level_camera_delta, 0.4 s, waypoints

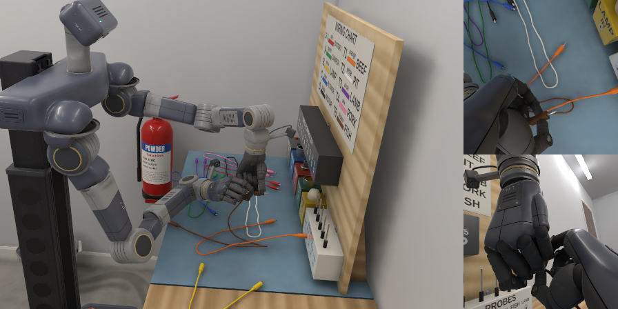R 106 621 1083, 92 20 -33, -5 -78 -62, 0, tips 18 41 106, 21 58 107, 6 43 71, -10 40 63, -21 39 56. L 121 623 1086, 14 79 -60, 19 -61 -77, 1, tips 19 -35 106, 19 -56 106, 6 -45 62, -10 -43 56, -22 -42 51. Base. Camera 786, 3 41 91, 100 -7 0

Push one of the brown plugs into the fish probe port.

R501500500500500500500t502515491i501486492m500500495r500500495l500501497 L499500500500500500506t500505502i501496500m500500500r500500500l501501501
